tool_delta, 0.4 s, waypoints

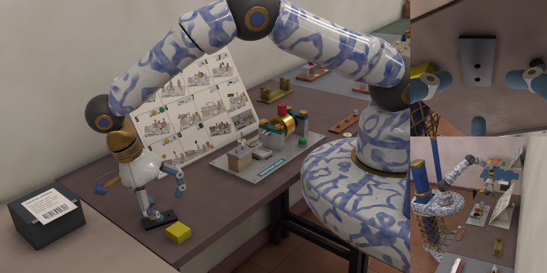R -145 540 766, 29 95 13, 10 -16 98, 63, tips 0 -39 141, 34 20 142, -35 20 142. Base. Camera 581, -4 45 89, 100 9 0

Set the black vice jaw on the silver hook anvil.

R507493525500500501495t500502499i498499497m503499498 B500500500
